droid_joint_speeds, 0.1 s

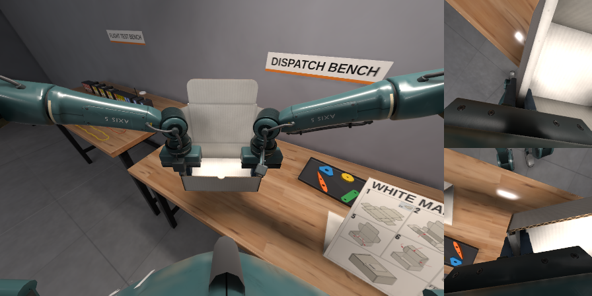R joints 113 26 -123 105 -74 65 -111, 427 -104 989, -1 -1 -100, 0 100 -1, 9. L joints 110 33 -118 108 -79 68 -110, 427 126 991, 1 0 -100, 1 -100 0, 9. Torso joints 447. Base. Head 1 40. Camera 114 2 1384, 77 2 -64, 2 -100 0

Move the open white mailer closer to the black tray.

[0.01, 0.01, 0.00, 0.01, 0.00, 0.00, 0.01, 1.00, 0.01, 0.01, 0.00, 0.02, 0.00, 0.00, 0.02, 0.96, 0.000, 0.014, -0.042, 0.10, 0.00, 0.00]
